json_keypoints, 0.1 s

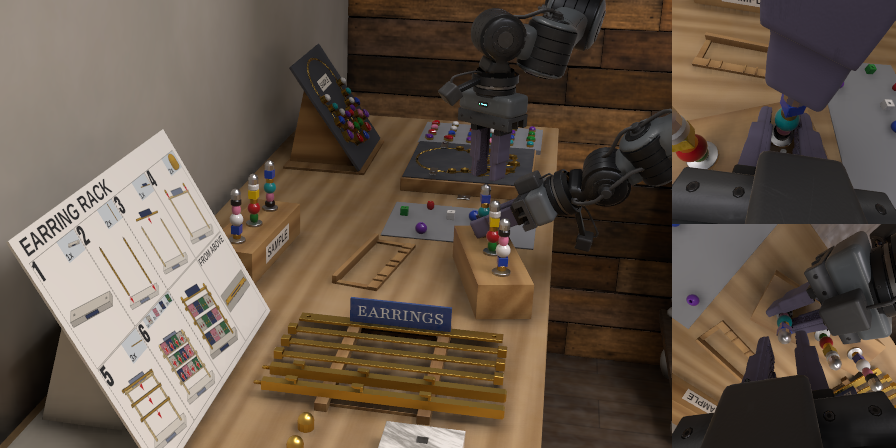R 256 1 165, 0 0 -100, -76 65 0, 24. L 258 3 74, 83 -26 -50, -30 -95 0, 26. Base. Camera 364 1515 655, 8 -93 -36, -100 -9 1
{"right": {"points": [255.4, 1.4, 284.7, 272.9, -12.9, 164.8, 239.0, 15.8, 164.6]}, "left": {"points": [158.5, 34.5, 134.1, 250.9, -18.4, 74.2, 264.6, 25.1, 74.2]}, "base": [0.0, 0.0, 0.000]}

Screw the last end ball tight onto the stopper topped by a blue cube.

{"right": {"points": [241.3, -14.7, 307.7, 270.9, -22.6, 187.8, 212.7, -6.2, 187.6]}, "left": {"points": [150.5, 37.1, 138.1, 240.6, -22.7, 78.2, 258.6, 34.1, 78.2]}}
